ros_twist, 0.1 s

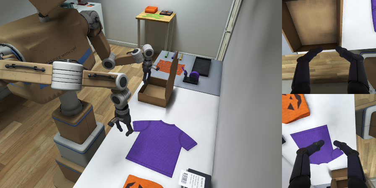R 409 -72 207, 0 0 -100, -96 28 0, 25, tips 0 -21 146, 0 20 147. L 328 426 164, 0 0 -100, 0 -100 0, 35, tips 0 26 146, 0 -25 146. Base. Camera 721 -575 947, -31 70 -64, 91 40 0

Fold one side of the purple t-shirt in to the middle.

right_twist: {linear: {x: 0.044, y: -0.033, z: -0.012}, angular: {x: 0.02, y: -0.01, z: 0.42}}
right_gripper: {position: 0.025}
right_thumb: {thumb_x: 0.000, thumb_y: 0.000, thumb_z: 0.000}
right_index: {index_x: 0.000, index_y: 0.000, index_z: 0.000}
left_twist: {linear: {x: 0.000, y: 0.000, z: 0.000}, angular: {x: 0.00, y: 0.00, z: 0.00}}
left_gripper: {position: 0.035}
left_thumb: {thumb_x: 0.000, thumb_y: 0.000, thumb_z: 0.000}
left_index: {index_x: 0.000, index_y: 0.000, index_z: 0.000}
cmd_vel: {linear: {x: 0.000, y: 0.000}, angular: {z: 0.00}}
